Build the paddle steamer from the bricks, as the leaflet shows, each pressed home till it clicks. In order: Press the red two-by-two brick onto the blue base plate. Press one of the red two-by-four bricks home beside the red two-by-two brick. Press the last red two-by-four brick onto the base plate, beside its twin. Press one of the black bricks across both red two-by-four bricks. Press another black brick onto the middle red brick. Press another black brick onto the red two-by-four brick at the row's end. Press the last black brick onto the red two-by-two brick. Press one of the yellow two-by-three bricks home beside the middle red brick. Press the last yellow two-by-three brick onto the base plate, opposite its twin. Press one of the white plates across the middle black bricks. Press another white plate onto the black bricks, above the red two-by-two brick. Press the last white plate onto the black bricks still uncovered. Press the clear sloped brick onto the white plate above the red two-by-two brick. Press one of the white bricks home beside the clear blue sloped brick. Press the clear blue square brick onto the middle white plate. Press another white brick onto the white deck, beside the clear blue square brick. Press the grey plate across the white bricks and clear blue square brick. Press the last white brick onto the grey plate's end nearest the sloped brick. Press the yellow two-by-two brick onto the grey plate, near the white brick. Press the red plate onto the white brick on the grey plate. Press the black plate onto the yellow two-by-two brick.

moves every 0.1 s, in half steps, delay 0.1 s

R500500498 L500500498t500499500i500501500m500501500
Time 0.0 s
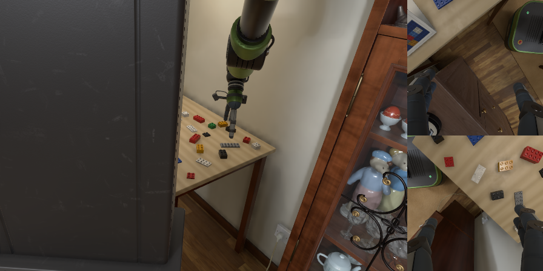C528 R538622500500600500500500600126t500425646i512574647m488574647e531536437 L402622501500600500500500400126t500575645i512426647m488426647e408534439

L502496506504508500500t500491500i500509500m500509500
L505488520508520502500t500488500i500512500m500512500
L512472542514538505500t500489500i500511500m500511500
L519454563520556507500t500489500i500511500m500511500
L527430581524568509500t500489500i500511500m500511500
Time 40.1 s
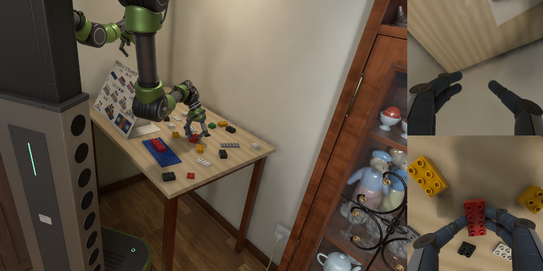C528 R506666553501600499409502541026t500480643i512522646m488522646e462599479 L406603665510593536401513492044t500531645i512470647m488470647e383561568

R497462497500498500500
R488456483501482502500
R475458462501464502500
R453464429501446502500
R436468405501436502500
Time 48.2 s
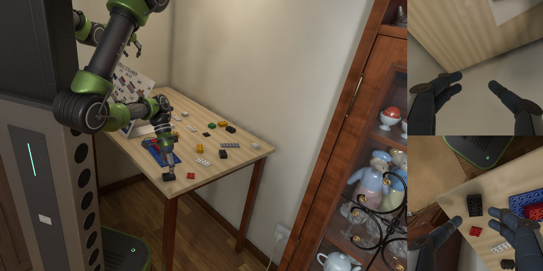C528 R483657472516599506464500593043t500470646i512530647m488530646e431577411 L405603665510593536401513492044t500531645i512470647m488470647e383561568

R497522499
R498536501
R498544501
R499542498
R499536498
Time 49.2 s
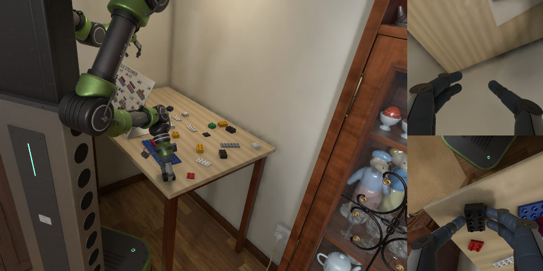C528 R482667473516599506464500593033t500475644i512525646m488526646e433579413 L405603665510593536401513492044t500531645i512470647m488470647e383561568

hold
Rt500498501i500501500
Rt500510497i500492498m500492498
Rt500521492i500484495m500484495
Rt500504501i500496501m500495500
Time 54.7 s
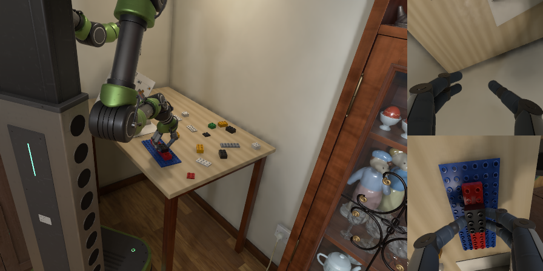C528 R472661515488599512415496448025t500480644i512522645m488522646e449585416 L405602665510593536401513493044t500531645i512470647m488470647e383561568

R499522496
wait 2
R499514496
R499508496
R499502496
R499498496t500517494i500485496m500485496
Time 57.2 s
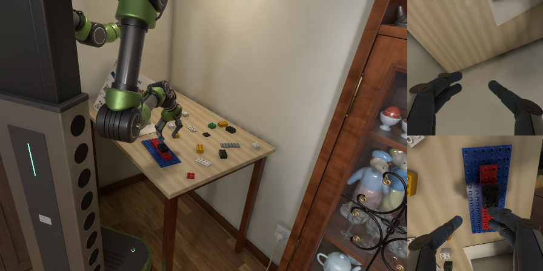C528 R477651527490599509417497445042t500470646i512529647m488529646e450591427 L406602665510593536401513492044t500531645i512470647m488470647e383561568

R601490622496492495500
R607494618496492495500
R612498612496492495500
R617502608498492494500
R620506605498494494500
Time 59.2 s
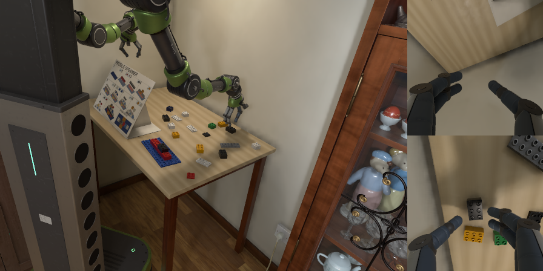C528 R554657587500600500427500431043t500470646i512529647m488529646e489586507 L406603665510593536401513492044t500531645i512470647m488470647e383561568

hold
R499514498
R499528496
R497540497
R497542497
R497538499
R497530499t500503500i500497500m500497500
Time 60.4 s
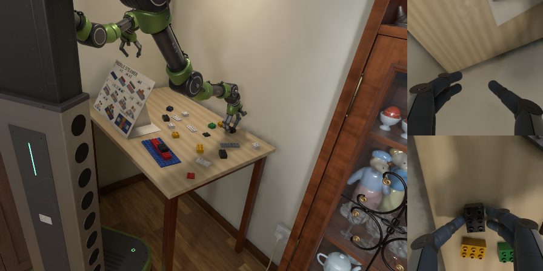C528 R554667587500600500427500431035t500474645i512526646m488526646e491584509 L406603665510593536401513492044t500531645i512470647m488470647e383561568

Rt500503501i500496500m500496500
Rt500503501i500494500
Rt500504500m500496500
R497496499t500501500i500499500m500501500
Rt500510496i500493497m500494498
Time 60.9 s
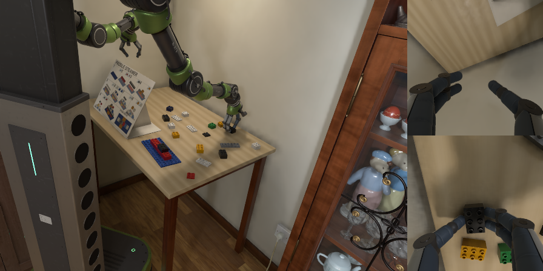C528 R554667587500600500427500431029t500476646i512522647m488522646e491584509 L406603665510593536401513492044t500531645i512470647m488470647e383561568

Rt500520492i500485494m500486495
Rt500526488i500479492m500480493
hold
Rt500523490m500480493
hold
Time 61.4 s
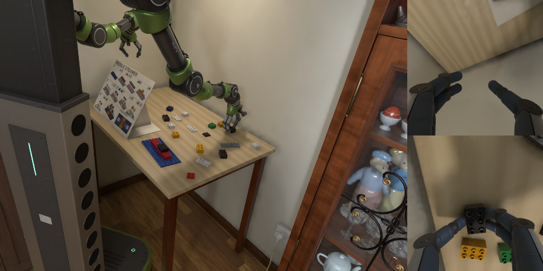C528 R554667587500600500427500431026t500479644i512522646m488522646e491584509 L406603665510593536401513492044t500531645i512470647m488470647e383561568

hold
hold
hold
R497496497
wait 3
R499492498
R499486498
R499472498
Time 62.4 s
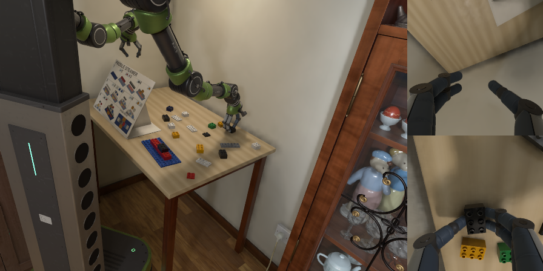C528 R554667587500600500427500431026t500479644i512522646m488522646e491584509 L406603665510593536401513492044t500531645i512470647m488470647e383561568

R494460494
R475456483500502500500
R448460465499506503500
R417466443499508503500
R395468428499508503500
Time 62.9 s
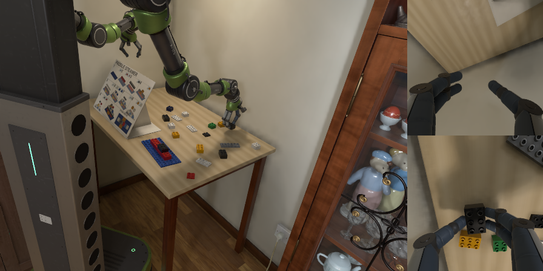C528 R551661585500600500427500432026t500479644i512522646m488522646e487588504 L406603665509593536401513492044t500531645i512470647m488470647e383561568

R381472418498508501500
R376474413498508501500
R373478412
R373480412499506503500
R373484412497506503500
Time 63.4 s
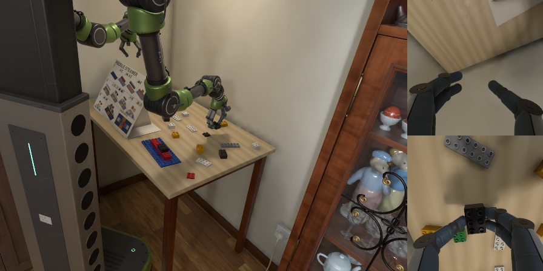C528 R529655569499600500423499436026t500479644i512522646m488522646e469598485 L406603665510593536401513492044t500531645i512470647m488470647e383561568

R373486412497506503500
R373488412497506503500
R375488411499506503500
R375490411499508503500
R375492411499508503500t500522492i500479492
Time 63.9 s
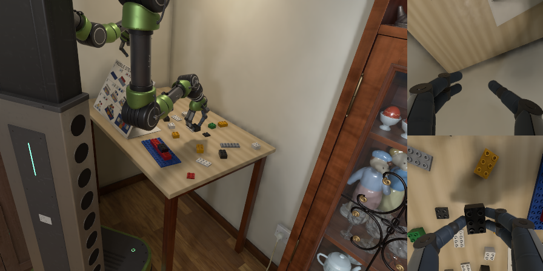C528 R503652552498600498420498440026t500479644i512522646m488522646e456600462 L406603665510593536401513492044t500531645i512470647m488470647e383561568

R375496411499508503500
R376498413499506503500
R381502416499506503500
R390506423499506503500
R411508437499506503500
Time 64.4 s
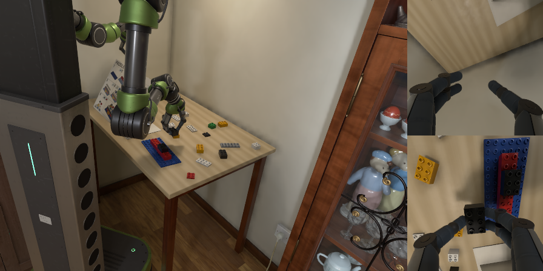C528 R478651534497600498417497444026t500479644i512521646m488521646e455596439 L405603665510593536401513492044t500531645i512470647m488470647e383561568

R434510455499506503500
R461508473
R480504486
hold
hold
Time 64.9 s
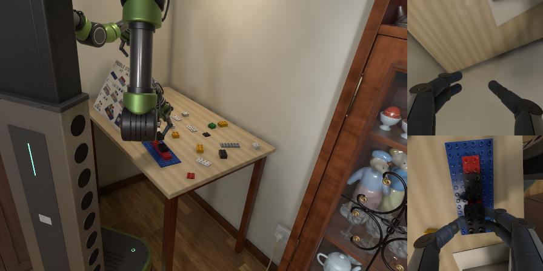C528 R465653526496600498415496447026t500479644i512521646m488521646e462594432 L406603665510593536401513492044t500531645i512470647m488470647e383561568

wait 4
R500500500
hold
hold
R499500498
hold
hold
R497508497502500499500
R497518497503500497500
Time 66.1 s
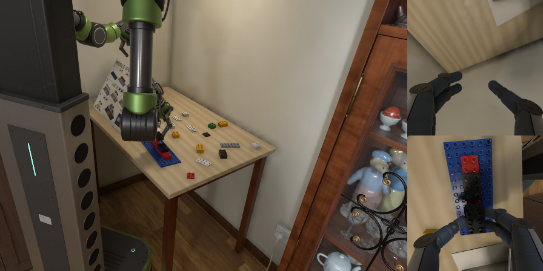C528 R465653525496600498415495447026t500479644i512521646m488521646e462594432 L406603665510593536401513492044t500531645i512470647m488470647e383561568

R499526496
R499528496
R501524496
R501520496
R501514496
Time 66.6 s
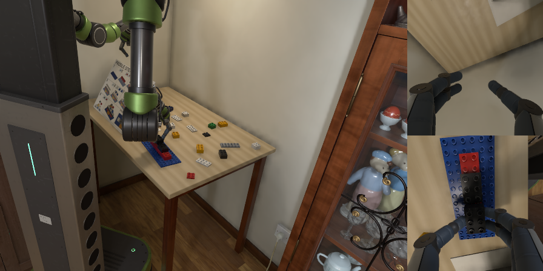C528 R465658525497600499415497447026t500479644i512521646m488521646e463593431 L406603665510593536401513492044t500531645i512470647m488470647e383561568

R501510496
R501508496
R499506498
R499504498
hold
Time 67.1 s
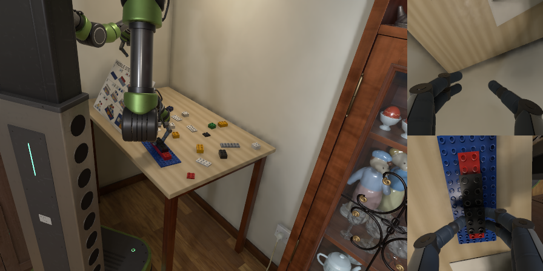C528 R465660525497600499415497447026t500479644i512521646m488521646e463593431 L406603665510593536401513492044t500531645i512470647m488470647e383561568

hold
R499498498
R499496498
hold
hold
R499498498
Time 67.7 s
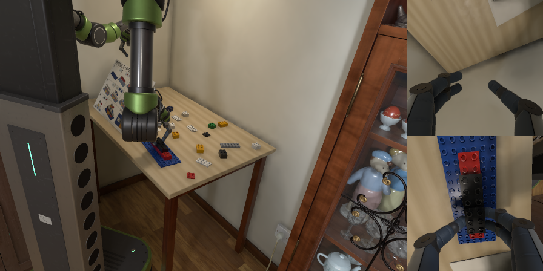C528 R465660525497600499415497447026t500479644i512521646m488521646e463593431 L406603665510593536401513492044t500531645i512470647m488470647e383561568

R500500500
R500502500t500522491m500480492
R500504500
hold
R499502498
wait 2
R499504498
R499508498
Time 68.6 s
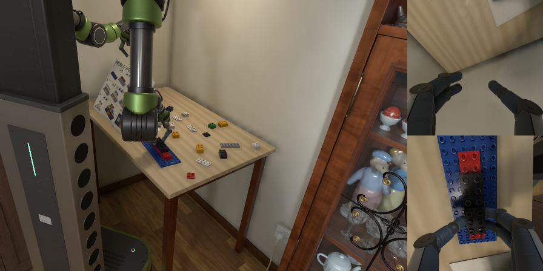C528 R465660525497600499415497447026t500479644i512521646m488521646e463593431 L405603665510593536401513492044t500531645i512470647m488470647e383561568

R499514498
R499518496
R499522496
R501524496
R501522496
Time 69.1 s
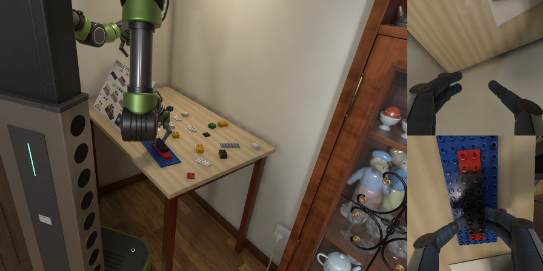C528 R465662525497600499415497447025t500479644i512521646m488521645e463593431 L405602665510593536401513493044t500531645i512470647m488470647e383561568

R501522496t500524490i500480493m500482494
hold
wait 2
R499514496
R499508496
R499502496
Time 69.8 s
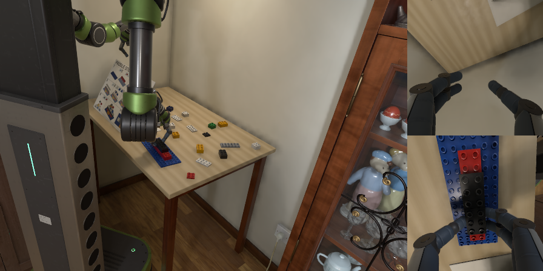C528 R465662525497600499415497447025t500480644i512522646m488522645e463593431 L405603665510593536401513493044t500531645i512470647m488470647e383561568

R499496496t500517493i500484495m500485496
Rt500506498i500494499m500495499
Rt500499500i500501500m500501500
Rt500498500i500502500m500502500
R499498498t500498500i500503500m500503500
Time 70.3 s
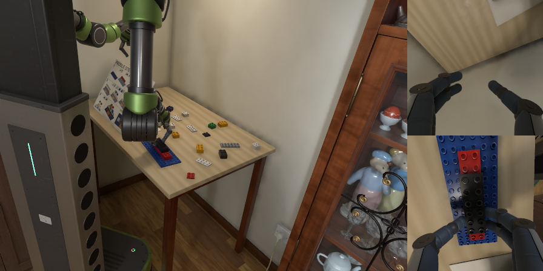C528 R465661525497600499415497447029t500478644i512523646m488523646e463593431 L406603665510593536401513492044t500531645i512470647m488470647e383561568

Rt500498500
hold
Ri500502500
Rt500497501m500501500
R497494499t500497501i500502500m500502501
R497488499t500496501
R499474498
R503462501500504500500t500497500i500502500m500502500
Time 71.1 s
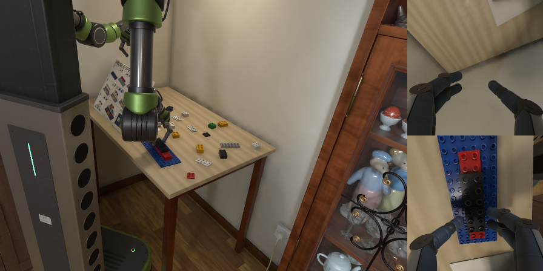C528 R465660525497600499415497447038t500472645i512527646m488527646e463593431 L406602665510593536401513492044t500531645i512470647m488470647e383561568

R517456520503518503500m500502500
R531458542504538507500t500498500
R548466566506560511500i500501500
R558476584507576515500
R559490594506586517500
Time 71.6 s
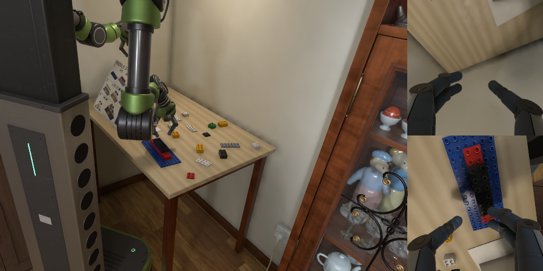C528 R470653532493600502406494467042t500470645i512529646m488529647e459595436 L406602665510593536401513492044t500531645i512470647m488470647e383561568

R555502600506590519500
R546512605506592519500
R537518610508592518500
R529518617510590518500
R520518622510590516500
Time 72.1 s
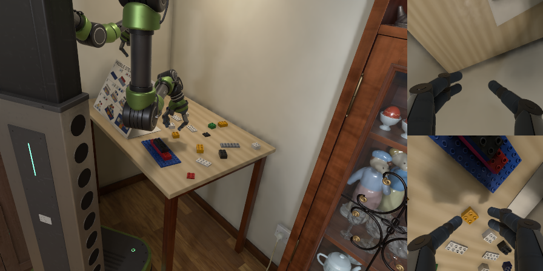C528 R480654553485598515406481528043t500470645i512529646m488529647e457600462 L406603665510593536401513493044t500531645i512470647m488470647e383561568

R513516625510590516500
R508514624509592514500
R501510620507592515500
R496506613506594513500
R489500605502594512500
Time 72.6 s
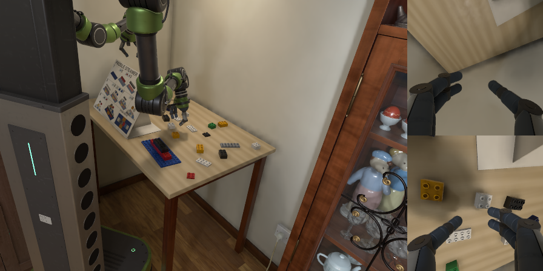C528 R482658579489595530443469576043t500469645i512529646m488529647e462598488 L406603665510593536401513492044t500531645i512470647m488470647e383561568

R486498596500594513500
R482494584498592511500
R478494573494592513500
R474490560489592512500
R472490548487592513500
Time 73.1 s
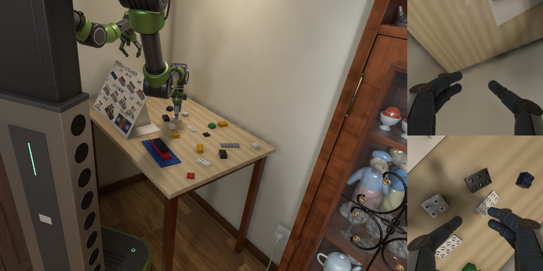C528 R479658598502595532503468595043t500469645i512529646m488529647e465590510 L406603665510593536401513492044t500531645i512470647m488470647e383561568

R469488534484592514500
R468490524482590517500
R464490512479590518500
R461494503477588518500
R458498495477584518500
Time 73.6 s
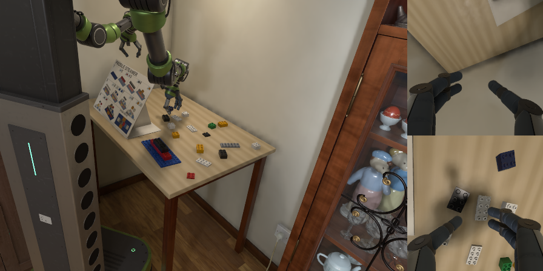C528 R473656604507598516562483576043t500469645i512529646m488529647e467581523 L405603665510593536401513492044t500531645i512470647m488470647e383561568

R459500491479578518500
R465502489482564515500
R471504489487548513500
hold
R489502493
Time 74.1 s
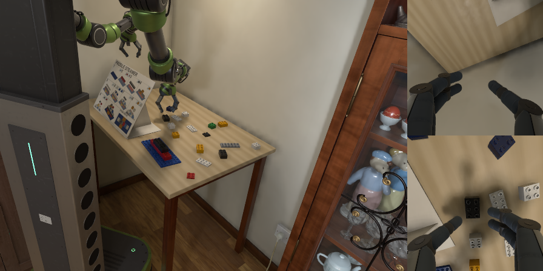C528 R465657602501600501591499541043t500469645i512529646m488529647e468579526 L405603665510593536401513492044t500531645i512470647m488470647e383561568

hold
R497498497500502500500
hold
hold
hold
R501512497
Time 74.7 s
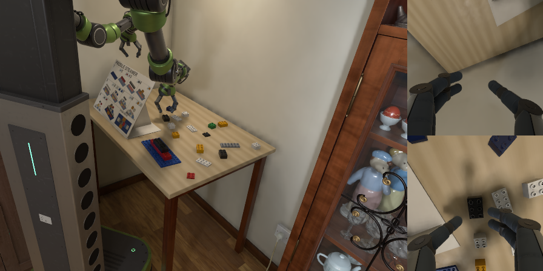C528 R464657602500600500593500537043t500469645i512529646m488529647e467579525 L405603665510593536401513492044t500531645i512470647m488470647e383561568

R501528497
R501540497
R501542497
R501538496
R501530496t500503500i500497500m500497500
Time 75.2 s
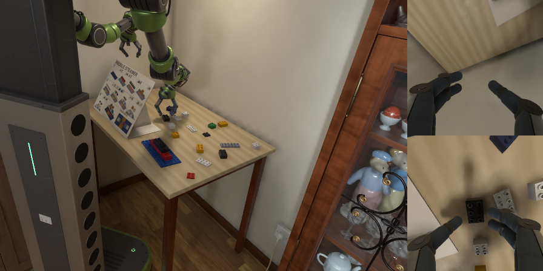C528 R465662602500600500593500537043t500469645i512529646m488529647e468577528 L405603665510593536401513492044t500531645i512470647m488470647e383561568

R499520496t500506499i500496499m500495499
R499510498t500502500i500497500m500497500
Rt500507499i500494499m500494499
R499500496t500514496i500489497m500489497
Rt500503500i500498500m500498500
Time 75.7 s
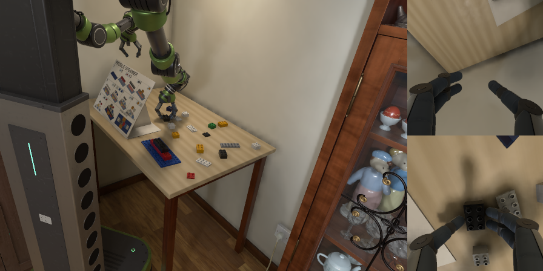C528 R465667602500600500593500537035t500474645i512526646m488525646e469574531 L405603665510593536401513493044t500531645i512470647m488470647e383561568

Rt500497501i500502501m500501501
Rt500506499i500495499m500494499
Rt500517494i500486496m500486496
Rt500525489i500481493m500481493
Rt500523490i500482494
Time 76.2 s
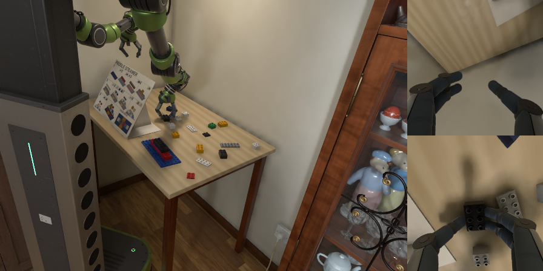C528 R465667602500600500593500537027t500478644i512522646m488522646e468574531 L405603665510593536401513492044t500531645i512470647m488470647e383561568

Ri500481494m500480493
hold
Ri500480493
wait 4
R500496494
hold
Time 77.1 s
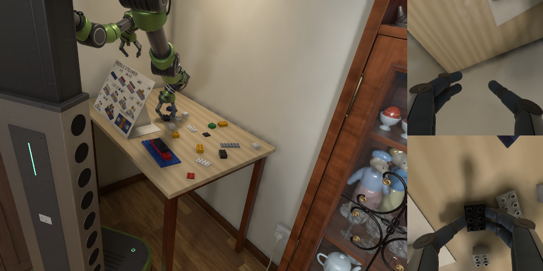C528 R465667602500600500593500537026t500479643i512522646m488522646e468574531 L405603665510593536401513492044t500531645i512470647m488470647e383561568

hold
hold
hold
R499492496
R499484496
R499470496
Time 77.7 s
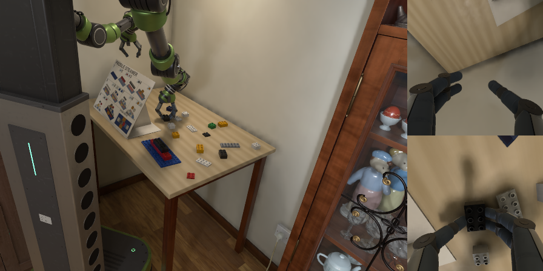C528 R465667602500600500593500537026t500479643i512522646m488522646e468575530 L405603665510593536401513492044t500531645i512470647m488470647e383561568

R501460496502496499500
R501462496510482499500
R504468494518466496500
R509474490528444490500
R518476485535430486500
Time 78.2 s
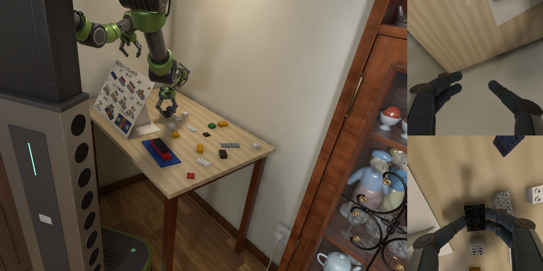C528 R465660602501600506588496547026t500479643i512522646m488522646e467580525 L405603665510593536401513492044t500531645i512470647m488470647e383561568

R527478474538420483500
R533480466537416479500
R535480454534416476500
R536482445530414475500
R534482433525414475500
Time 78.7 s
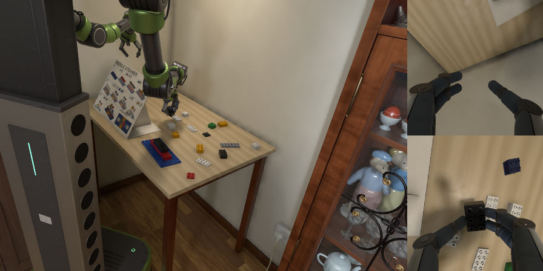C528 R471656597503594533548470582026t500479643i512522646m488522646e465590509 L405603665510593536401513493044t500531645i512470647m488470647e383561568

R531482424522412471500
R525482413518410471500
R523480406515410470500
R517480395509410471500
R515482387505410471500
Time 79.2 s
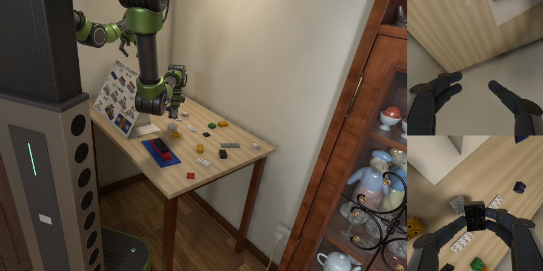C528 R477653581495589546486454588026t500479643i512522646m488522646e462598488 L405603665510593536401513492044t500531645i512470647m488470647e383561568

R510482380500408470500
R508484375498408469500
R504484370496408470500
R501486367492410471500t500521492
R499488365490410472500
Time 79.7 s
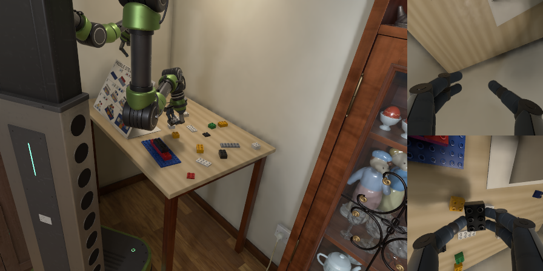C528 R479649557485591540428462559026t500479643i512522646m488522646e457600463 L406603665510593536401513492044t500531645i512470647m488470647e383561568

R497490368488410470500
R496494370488408472500
R495498373487408473500
R491506374485408475500
R488512377483410476500
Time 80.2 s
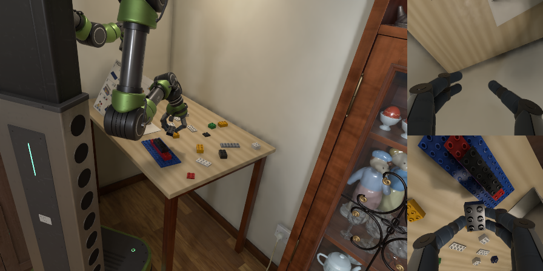C528 R479648530483596522402482505026t500479644i512522646m488521646e451595437 L406603665510593536401513492044t500531645i512470647m488470647e383561568

R490520383482414477500
R493524393480422477500
R498522412480438479500
R501516434484456484500
R502510461490474489500
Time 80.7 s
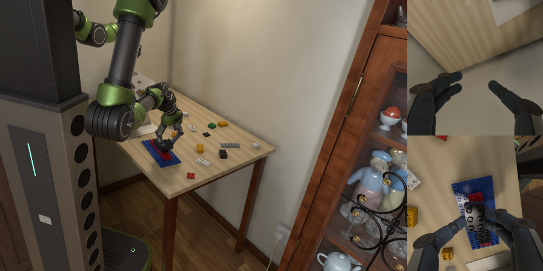C528 R477652508492600501412493454026t500479644i512522646m488521646e446585417 L405602665510593536401513492044t500531645i512470647m488470647e383561568

hold
hold
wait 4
R497500499
hold
hold
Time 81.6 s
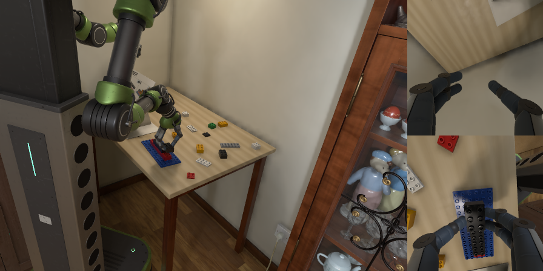C528 R478653505496600497415495447026t500479644i512522646m488521646e446583414 L406603665510593536401513493044t500531645i512470647m488470647e383561568

hold
R499508498499500498500
R499518496501498496500
R499524496
R499526496
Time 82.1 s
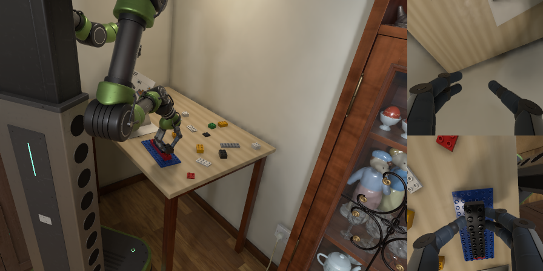C528 R478655505497600497416496447026t500479644i512522646m488521646e447583414 L405603665510593536401513492044t500531645i512470647m488470647e383561568

R497524499
R496520501
R496514501
R499510503
R498508501
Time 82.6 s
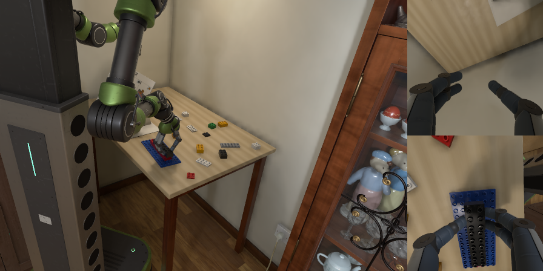C528 R477659505498600497416497446026t500479644i512522646m488521646e449584414 L406603665510593536401513492044t500531645i512470647m488470647e383561568

hold
R497504499
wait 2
R499506498
R499510498
R499512498
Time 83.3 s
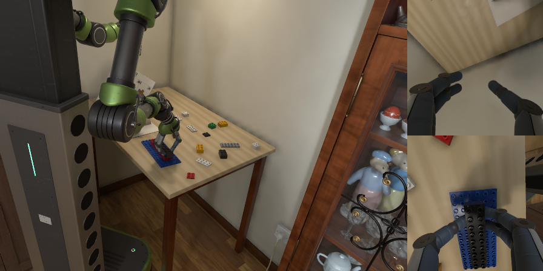C528 R477660505498600498416497446026t500479644i512522646m488521646e449584414 L406603665510593536401513493044t500531645i512470647m488470647e383561568

R499516496
R499518496
R499518496
R499518496
R499520496t500523491i500482494
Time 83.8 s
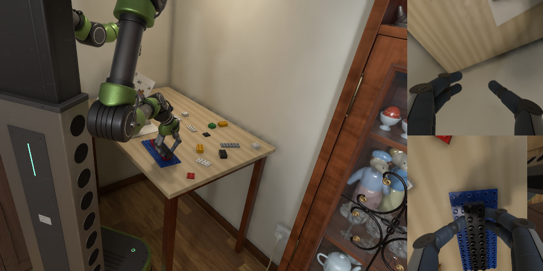C528 R477661505498600498416497446025t500479644i512521645m488521646e449584414 L405602665510593536401513493044t500531645i512470647m488470647e383561568

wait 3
R499514496
R499508496
R499502498
R499498498t500517494i500486496m500486496
Rt500506498i500495499m500495499
Rt500499500i500501500m500501500
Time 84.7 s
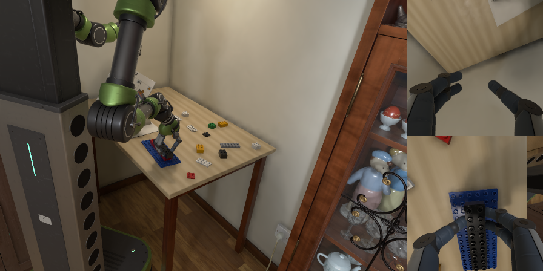C528 R477661505498600497416497446026t500479644i512522646m488522646e449584414 L405603665510593536401513492044t500531645i512470647m488470647e383561568

Rt500498500i500502500m500502500
Rt500497500i500503500m500503500
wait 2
Rt500499500m500501500
Rt500497501i500501500m500502500
R497494499i500502500
R497488499t500497501
R499474498t500498501m500501500
